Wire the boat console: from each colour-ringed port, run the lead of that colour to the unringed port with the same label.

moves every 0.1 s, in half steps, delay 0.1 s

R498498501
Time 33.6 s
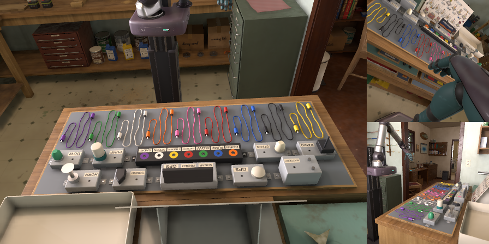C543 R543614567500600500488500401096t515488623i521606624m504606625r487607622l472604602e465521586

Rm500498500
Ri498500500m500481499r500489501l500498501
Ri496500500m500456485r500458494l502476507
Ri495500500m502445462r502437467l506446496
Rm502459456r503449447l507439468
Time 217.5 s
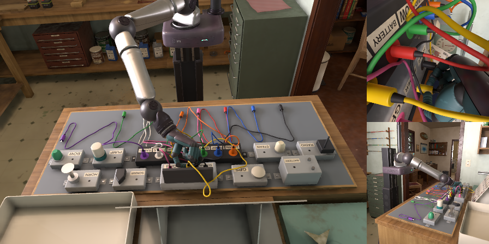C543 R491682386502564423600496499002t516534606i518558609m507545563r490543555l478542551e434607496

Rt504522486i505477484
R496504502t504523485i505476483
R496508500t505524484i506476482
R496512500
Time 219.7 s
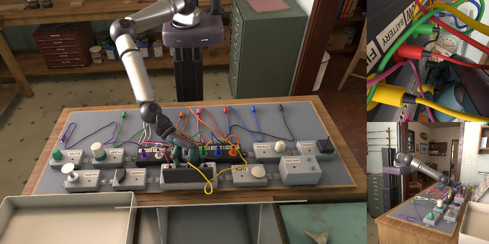C543 R491685385502564423600496499002t516535606i518558609m507545563r490543555l478542551e434609496

R500456541513500501500t499480504i497522501m500498508r500498508l501498507
R503424568535500500500t498478504i497525502m500499506r500499506
R504406587556500500500i498515502m500499505r500499503l500500503
R507398603576504500500t500495500i500503501r500500502l500500502
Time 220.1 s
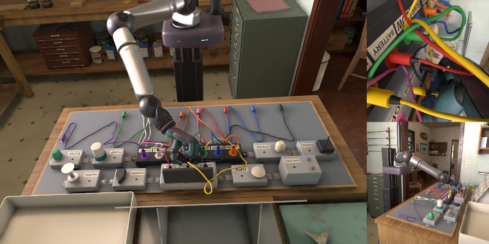C543 R491680390502569427600496499027t515518609i516577610m507543572r490541564l479539558e433600498

R507402614585508501500r500500501
R509410629581516502500
R511422639573522504500i500499500
R513440649565526505500
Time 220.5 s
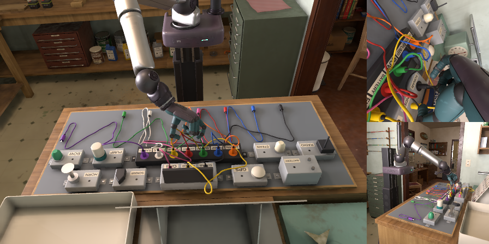C543 R492665408501592461600497495034t515513609i516581611m507543574r490540566l479539560e443570499

R514460657562530504500
R516482661561530500500
R515504659562530498500e534442533
R514528655562528493500
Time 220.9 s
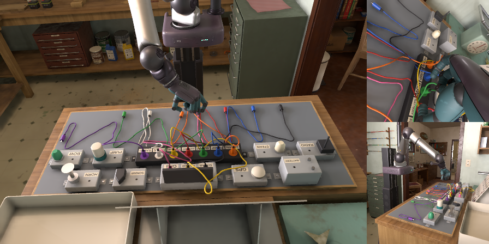C543 R494658433496600495598503479034t515513609i516580611m507543574r490540566l479539560e452552507

R515550648563524489500t501505497i501494497
R514576635561520485500t502513497i502488497
R512600621558512482500
R510622596549506482500t501509499
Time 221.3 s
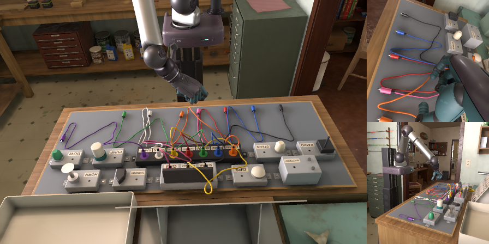C543 R497664458503596528594507467025t516518607i517574608m507543574r490540566l479539560e453550508

R508632570538502482500t500501500i500499500
R505620543523500488500t499500499i500494498m500500499r500500499l500500499
R502596525t500497500i500497500m500501500r499500500l501500500
R500560511t500502500r499500500
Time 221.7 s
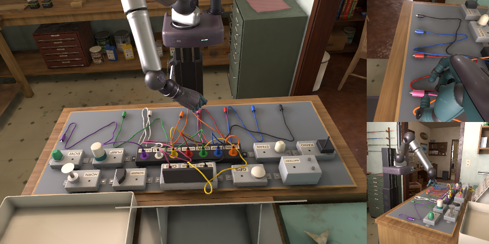C543 R498684472513586550594506466015t517526606i517568607m507543574r490540566l479539560e446566499

Rt501508498i501493498m500500499r500500499l500500499
R501510502500500500500t500503500i500501500m500500501r501500500l500500501
Rt501505498i501494498m500500499r500500499l500500499
Rt500498501i499504501m500500501r500500501l500500501
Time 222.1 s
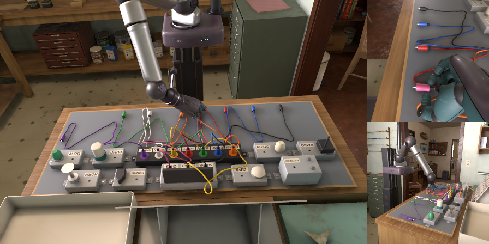C543 R499691473513585551594506467008t517530605i518562606m507543573r490540565l479539559e445573496

Rt500498501i499503501
R505500502499494498500
R512504503498484494500
R519508505499472492500
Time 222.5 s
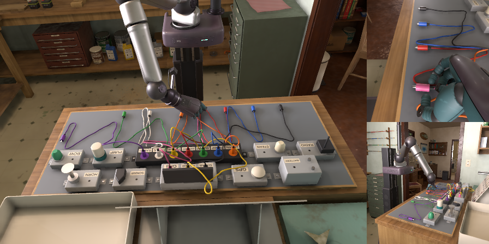C543 R499691473513585552594505467011t517529606i517565607m507543574r490540566l478539560e445573496

R522512506498462490500
R519518503498464490500
R513524505499474492500
R508528503498484494500
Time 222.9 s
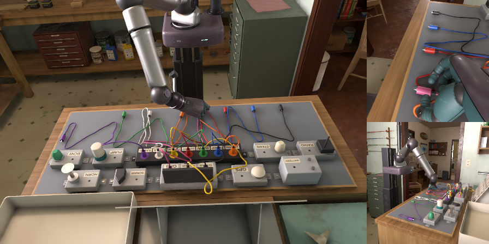C543 R502693474508585553599500483012t517528606i517566607m507543574r490540566l478539560e448578492

R503528503
R502524504
hold
hold
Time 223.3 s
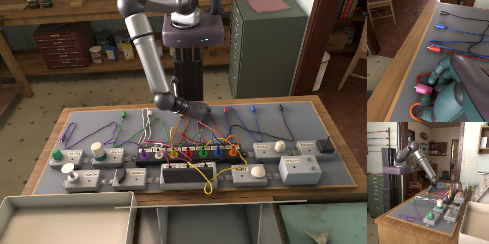C543 R502698474507585552600498490012t517528606i517566607m507543574r490540566l478539560e448583490

hold
Rt500505500i501495500
hold
R501500502
